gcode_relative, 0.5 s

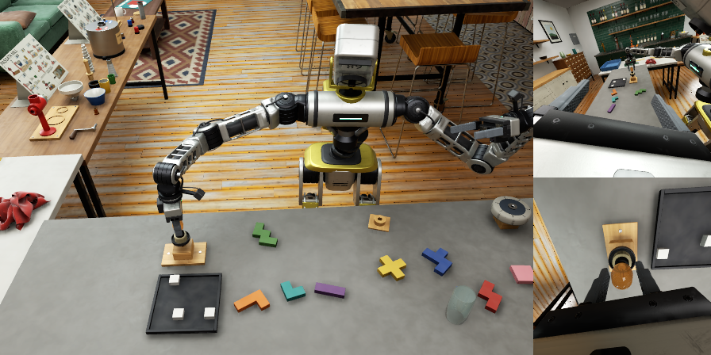R 473 -542 140, 0 0 -100, 97 25 0, 46. L 333 295 405, 24 -97 -7, -88 -19 -43, 110. Base. Camera 1375 -178 1088, -77 -7 -64, -7 100 -3

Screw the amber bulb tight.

T1 G91 G1 X0.9 Y0.2 Z0.2 A0.0 B0.0 C32.4 S24.2
